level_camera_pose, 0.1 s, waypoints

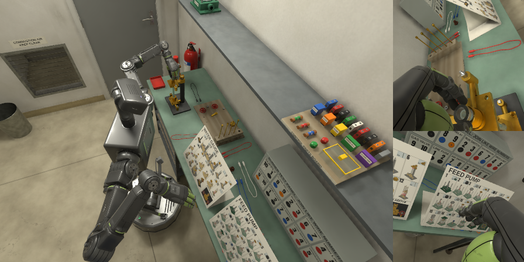R -37 908 314, 0 100 0, 100 0 -6, 96, tips 15 -12 123, 21 106 124, 4 106 125, -13 107 122, -28 104 102. L -139 996 1250, 3 100 0, -63 1 78, 21, tips 15 -28 124, 23 -64 125, 6 -65 125, -10 -43 56, -22 -42 51. Base. Camera 2114, 3 80 60, 100 -4 0
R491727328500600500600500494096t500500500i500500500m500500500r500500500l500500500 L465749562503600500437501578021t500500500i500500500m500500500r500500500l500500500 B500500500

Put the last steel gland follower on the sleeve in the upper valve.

L465749562502600501437500578007t501489497i500503499m500508497l501502501
